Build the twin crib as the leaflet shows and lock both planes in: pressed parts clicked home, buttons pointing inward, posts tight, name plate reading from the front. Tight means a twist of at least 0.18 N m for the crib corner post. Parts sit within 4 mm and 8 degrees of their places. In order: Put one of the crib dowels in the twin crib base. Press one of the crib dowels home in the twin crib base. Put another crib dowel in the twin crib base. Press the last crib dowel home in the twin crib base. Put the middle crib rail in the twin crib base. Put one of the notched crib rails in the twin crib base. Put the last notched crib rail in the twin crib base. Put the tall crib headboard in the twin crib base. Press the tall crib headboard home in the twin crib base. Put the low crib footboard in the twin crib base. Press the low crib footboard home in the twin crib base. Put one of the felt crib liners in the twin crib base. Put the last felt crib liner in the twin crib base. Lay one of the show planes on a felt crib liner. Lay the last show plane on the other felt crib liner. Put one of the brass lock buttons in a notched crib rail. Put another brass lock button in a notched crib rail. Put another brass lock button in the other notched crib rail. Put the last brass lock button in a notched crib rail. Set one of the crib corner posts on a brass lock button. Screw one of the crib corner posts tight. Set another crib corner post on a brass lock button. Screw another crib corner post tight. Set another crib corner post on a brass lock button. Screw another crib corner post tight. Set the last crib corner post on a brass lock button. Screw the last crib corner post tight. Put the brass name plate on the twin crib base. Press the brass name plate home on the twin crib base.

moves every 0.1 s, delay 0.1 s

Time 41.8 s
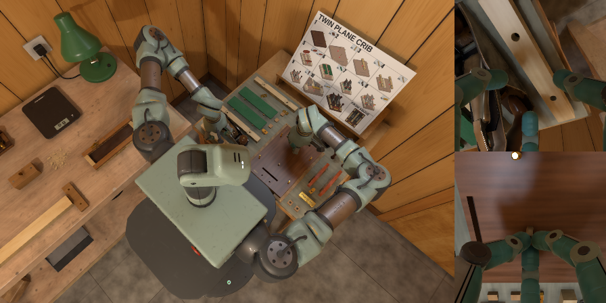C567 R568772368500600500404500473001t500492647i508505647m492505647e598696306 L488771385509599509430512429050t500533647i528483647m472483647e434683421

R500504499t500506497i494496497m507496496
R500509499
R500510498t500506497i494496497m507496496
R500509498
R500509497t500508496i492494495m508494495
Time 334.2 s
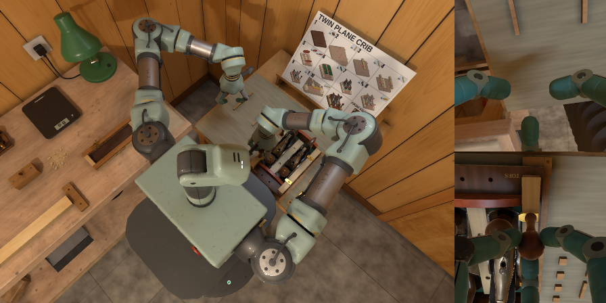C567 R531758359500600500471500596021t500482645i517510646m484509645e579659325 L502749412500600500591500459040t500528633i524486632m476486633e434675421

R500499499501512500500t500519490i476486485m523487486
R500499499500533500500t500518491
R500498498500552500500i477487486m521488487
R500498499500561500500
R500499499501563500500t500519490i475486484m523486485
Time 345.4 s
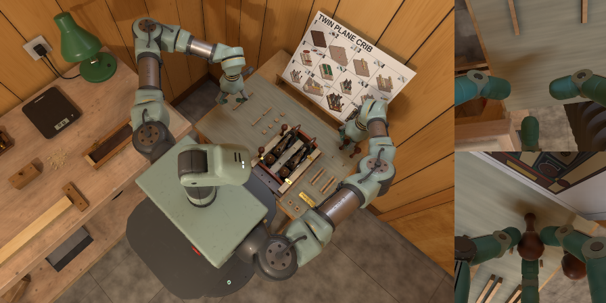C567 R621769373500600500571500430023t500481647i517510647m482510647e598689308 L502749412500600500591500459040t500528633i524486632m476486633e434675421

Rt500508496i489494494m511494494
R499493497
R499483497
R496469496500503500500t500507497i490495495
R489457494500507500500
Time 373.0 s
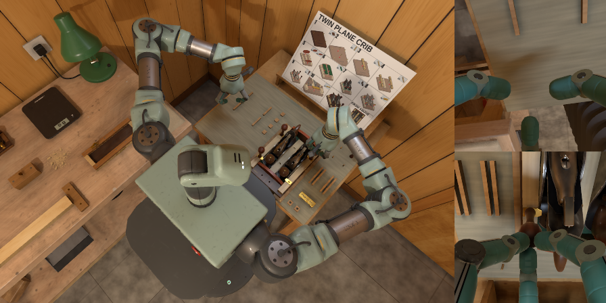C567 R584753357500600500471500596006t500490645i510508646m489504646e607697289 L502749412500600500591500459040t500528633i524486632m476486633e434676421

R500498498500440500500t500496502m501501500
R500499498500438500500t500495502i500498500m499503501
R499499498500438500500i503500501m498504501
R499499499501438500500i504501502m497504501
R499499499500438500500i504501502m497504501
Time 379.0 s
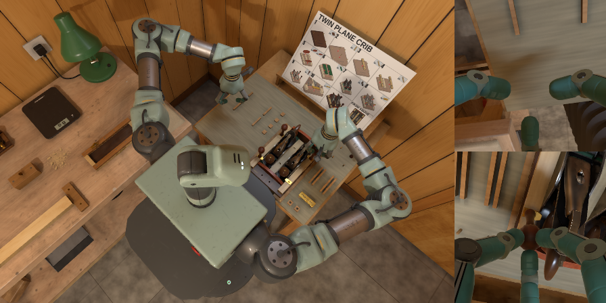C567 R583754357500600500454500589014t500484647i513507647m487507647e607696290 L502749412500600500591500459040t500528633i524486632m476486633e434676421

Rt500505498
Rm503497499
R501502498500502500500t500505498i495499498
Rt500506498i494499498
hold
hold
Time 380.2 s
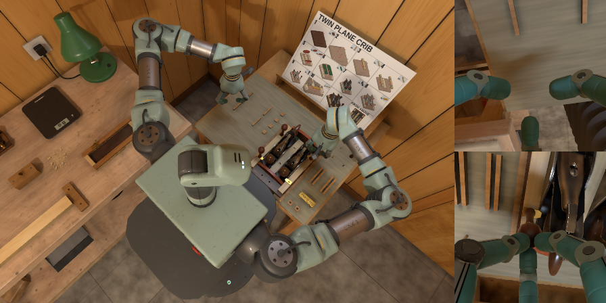C567 R584753357500600500448500585006t500491644i509509646m489504646e607696290 L502749412500600500591500459040t500528633i524486632m476486633e434676421

R500498498500439500500t500496502m500503500
R500499498501438500500t500497501i501498500m499502501
R500499499501438500500i503500501m498502501
R500499499500438500500
R500498499500438500500i504501501
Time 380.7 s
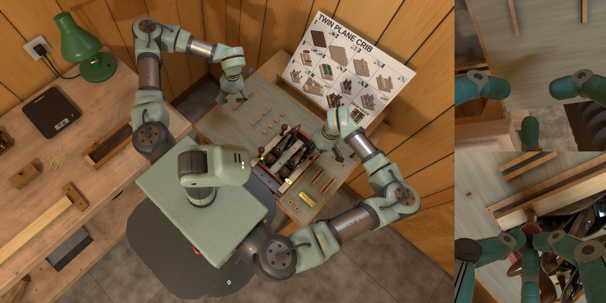C567 R584753356500600500400500505010t500486646i509507645m489507646e608688290 L502749412500600500591500459040t500528633i524486632m476486633e434675421

R500498499500438500500i502500501
R499499499500438500500
R499499499500438500500
R500499498500439500500
R500498498501439500500
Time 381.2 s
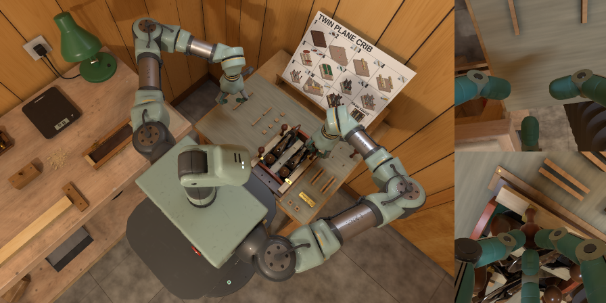C567 R583753357500600500433500425012t500486646i512507647m488507646e608681291 L502749412500600500591500459040t500528633i524486632m476486633e434676421

R500498498501438500500
R500498499500438500500
R500499499500438500500
R500499499500438500500
R500499498500438500500
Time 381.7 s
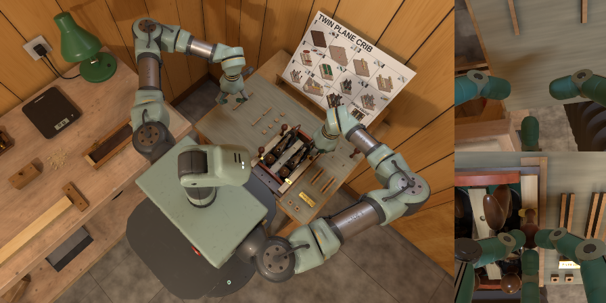C567 R584753356500600500534500406012t500486646i512507647m488507646e607675292 L502749412500600500591500459040t500528633i524486632m476486633e434676421

R499498498500438500500
R500499498500439500500
R500499499500439500500
R500499499500438500500
R500498499500438500500
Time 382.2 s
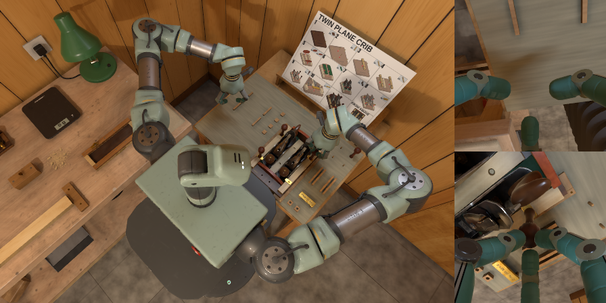C567 R584753356500600500597500476012t500486646i512507647m488507646e606671293 L502749412500600500591500459040t500528633i524486632m476486633e434676421

R500498499500438500500
R499499498500438500500
R500499498500438500500
R499499498500438500500
R500499499500439500500
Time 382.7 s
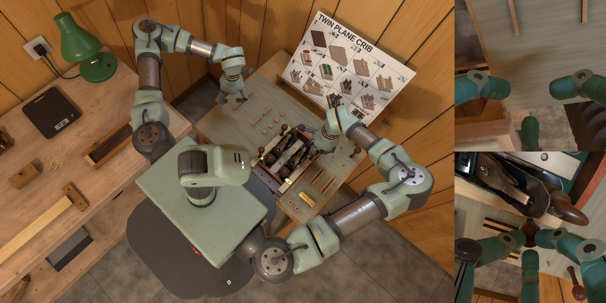C567 R584753356500600500573499568012t500486646i512507647m488507646e605667294 L502749412500600500591500459040t500528633i524486632m476486633e434676421

R500499499500442500500
R500503499500460500500
R500507498500484500500
R499507498500517500500
R500504498500542500500
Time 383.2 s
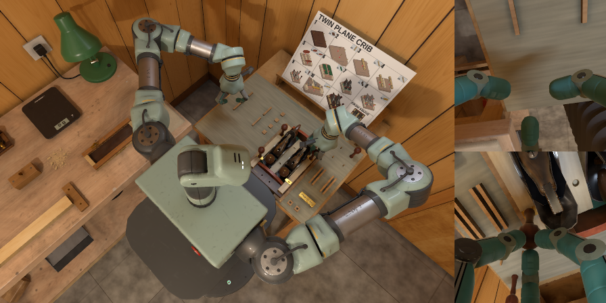C567 R584754357500600500520499598012t500486646i512507646m488507646e604665295 L502749412500600500591500459040t500528633i524486632m476486633e434676421

R500503498500558501500
R500503498500563501500t500499501m500499500
R500503498500563500500
R500503498500563500500
R500503498500563500500t500499501
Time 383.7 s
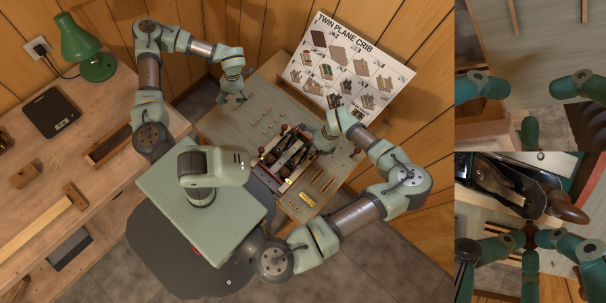C567 R584754356500600500588500547012t500486646i512507646m488508647e605668295 L502749412500600500591500459040t500528633i524486632m476486633e434676421

R500503499500564500500i500501500m501499500
R500503499500563500500
R500503499500563500500i501500501m501498500
R500503499500563500500i501500501
R500503498500563500500e502518499
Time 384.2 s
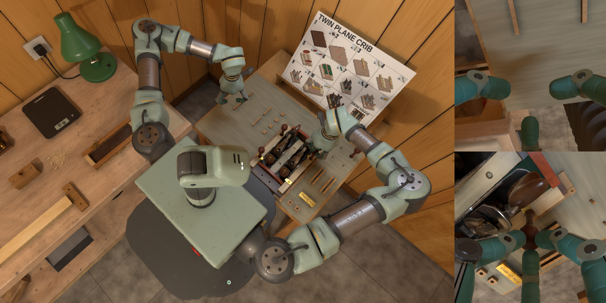C567 R584754356500600500588500453012t500486646i512508647m487508647e606672293 L502749412500600500591500459040t500528633i524486632m476486633e434676421

R500503498500563500500t500499501
R500503498500563500500i500499500
R500503499500564500500t500499501m501497499
R500503499500564500500t500499501
R500503499500564500500i499499500m501496499
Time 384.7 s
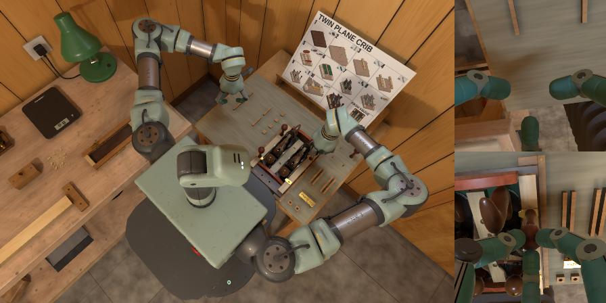C567 R583754356500600500509500400013t500485647i513507647m488508647e608678292 L502749412500600500591500459040t500528633i524486632m476486633e434675421

R500503498500563500500
R500502498500563500500t500501500
R500502498500563500500i497500499m502495499
R500502499500563500500t500502499i497501499
R500502499500563500500i496501499
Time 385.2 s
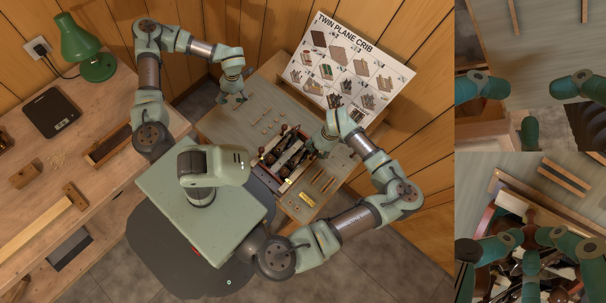C567 R583754356500600501422500437015t500484648i514506647m488508647e608684291 L502749412500600500591500459040t500528633i524486632m476486633e434675421

R500502498500564500500
R500502498500564500500t500503499i495502499
R501502498500564500500t500503498i494501498m501494498
R501502498499563500500t500504498i494501498
R500502498500563500500
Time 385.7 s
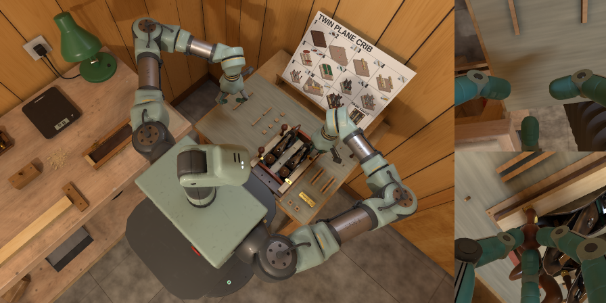C567 R584754357500600501405500530015t500484647i515507647m487507647e608691290 L502749412500600500591500459040t500528633i524486632m476486633e434675421

R500502498500563500500i493501498
R500502498500563500500m503496498
R500502498500560500500t500504498
R500502499500542500500i492500497m504497498
R500502499500521500500
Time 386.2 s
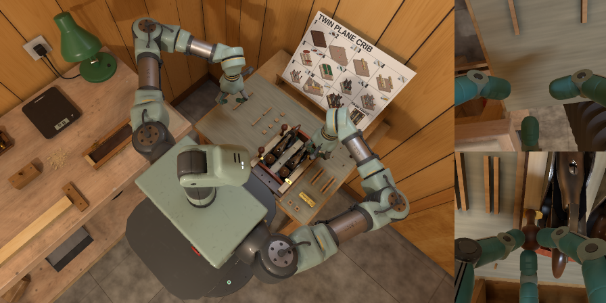C567 R584754356501600500469500595014t500485647i514508647m486506647e607698289 L502749412500600500591500459040t500528633i524486632m476486633e434675421

hold
Ri491499497m504497498
hold
R500501498t500499499i496502498m500500499
R500497498t500494499i500504498m496502499
R500493498500498500500t500493499i501505498m495503499
R500493499500479500500t500494500i502504498m495504499
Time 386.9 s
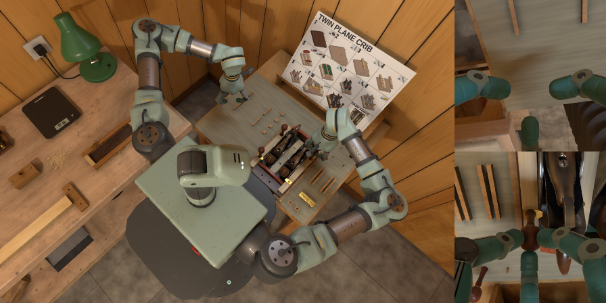C567 R584754356500600500478500598016t500483646i513509646m486507646e606700289 L502749412500600500591500459040t500528633i524486632m476486633e434675421

R500495499500457500500t500497501i505501501m496503501
R499497498500442500500i505499502
R500498498501441501500m499501501
R500499498507459505500
R501499497512480510500i501500500
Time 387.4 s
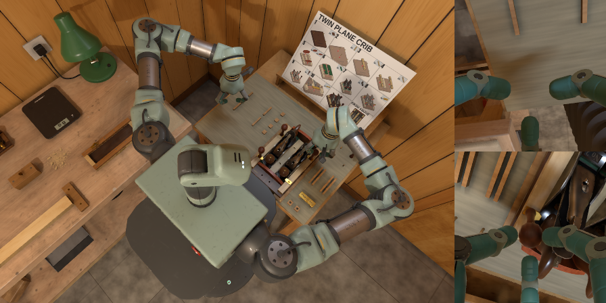C567 R584753356500600500425500566028t500477646i518512646m480511646e607693290 L502749412500600500591500459040t500528633i524486632m476486633e434675421

R502501495516495513500
R503502495516500513500
R502506496511501509500
R501509498505500505500
R499510500
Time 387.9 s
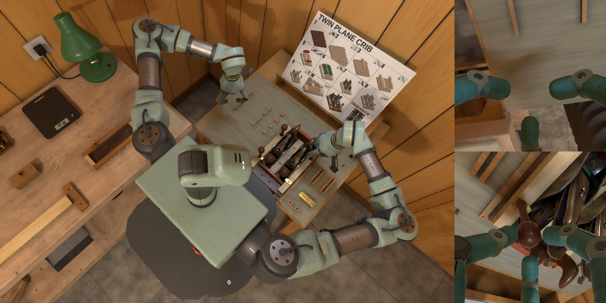C567 R584754356484597518417477550029t500478647i519511647m480511646e610701276 L502749412500600500591500459040t500528633i524486632m476486633e434675421

R499509500500498500500
R499505500500489500500
R500502499500479500500
R501499500500471500500
R501499500500471500500
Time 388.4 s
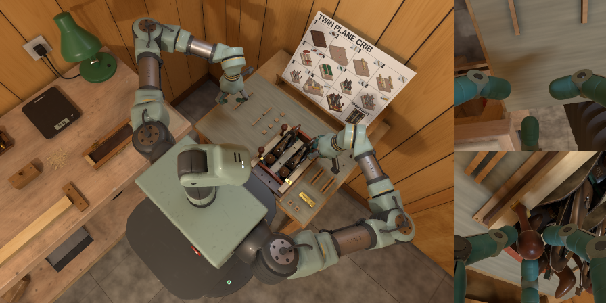C567 R584758356479596518412473539029t500478647i519511647m480511646e610703276 L502749412500600500591500459040t500528633i524486632m476486633e434675421

R500498500500480500500
hold
R499499498500498500500
R500499498
hold
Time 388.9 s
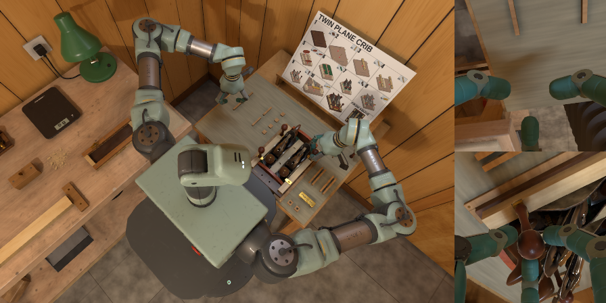C567 R584758356475596511405474514029t500478647i519512647m480511646e610700279 L502749412500600500591500459040t500528633i524486632m476486633e434675421

Rt500504500i497498500m503498500
Rt500508500i494496500m507496500
Rt500507497i492495496m508495496
Rt500513493i482489489m518490489
Rt500520488i473484481m527485481
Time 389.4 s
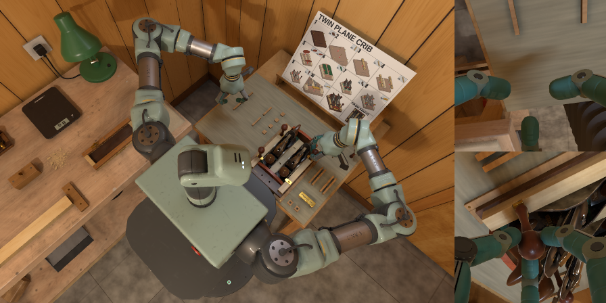C567 R584758356475596511405473514023t500481647i517510647m483510647e610700279 L502749412500600500591500459040t500528633i524486632m476486633e434675421

Rt500521488m527485481
R500498499501501500500i473485482
R500498498501507500500i473485481m527484481
R499497498501514500500m528484480
R499497498500519500500t500521488i472485480
